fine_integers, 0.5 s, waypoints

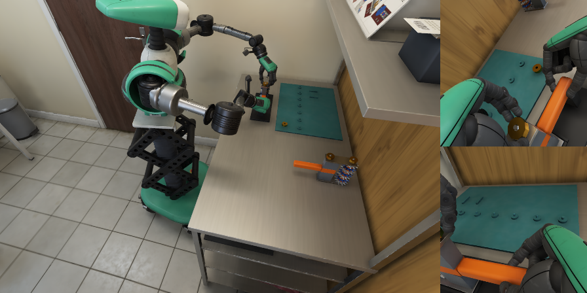R 525 67 89, 18 70 -69, 97 -25 -1, 10, tips 15 29 124, 15 62 125, 6 45 63, -10 42 56, -22 41 51. L 548 162 163, 0 -1 -100, -68 73 -1, 29, tips 15 -25 124, 23 -68 126, 6 -68 125, -10 -40 66, -22 -39 60. Base. Camera 261 -956 815, 2 70 -71, 100 -4 -1
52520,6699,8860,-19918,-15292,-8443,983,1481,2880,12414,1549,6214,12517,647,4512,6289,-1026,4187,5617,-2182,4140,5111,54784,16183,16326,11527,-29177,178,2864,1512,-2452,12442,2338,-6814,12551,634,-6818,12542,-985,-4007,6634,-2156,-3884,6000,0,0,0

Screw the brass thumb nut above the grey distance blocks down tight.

52527,6746,8877,-19912,-15299,-8450,0,1701,4644,11920,1823,4549,11936,645,4520,6267,-1008,4172,5634,-2112,4060,5157,54798,16212,16339,6931,-30619,205,2066,1559,-2971,12289,2298,-5971,12473,633,-6112,12412,-981,-4047,6595,-2136,-3885,6009,4,-2,3
